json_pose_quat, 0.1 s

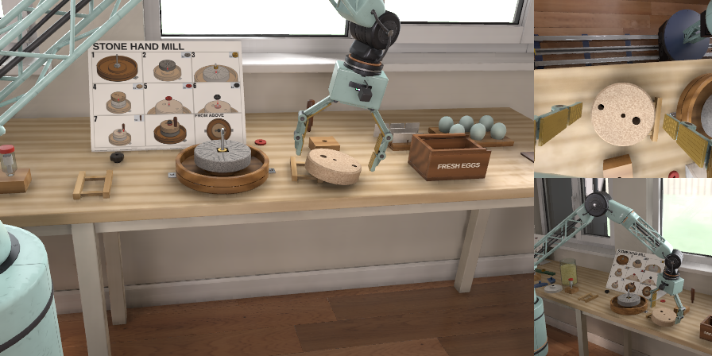R 422 -755 42, 3 17 -99, 22 96 17, 176. Base. Camera -761 -343 586, 88 -18 -43, -18 -98 4
{"arm": {"position": [0.422, -0.755, 0.042], "rotation": [0.008, 0.113, 0.990, 0.086], "gripper": 0.176}, "base": [0.000, 0.000, 0.000]}

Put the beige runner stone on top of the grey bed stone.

{"arm": {"position": [0.423, -0.753, 0.033], "rotation": [0.006, 0.113, 0.990, 0.086]}}
